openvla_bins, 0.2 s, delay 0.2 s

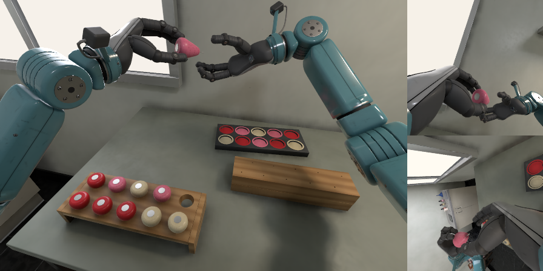R 12 -181 429, -88 1 -47, -41 45 79, 60, tips 15 10 124, 21 85 126, 4 84 125. L -52 -181 393, 88 -1 47, 22 89 -39, 33, tips 15 -19 125, 24 -68 126, 6 -67 126. Base. Head -16 38. Camera 441, 0 -79 -61

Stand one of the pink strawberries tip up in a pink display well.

115 128 121 128 128 128 125 128 130 128 128 125 128 128 126 128 128 128 128 128 128 128 49 128 128 128 128 128 128 128 128 128 128 128 128 128 128
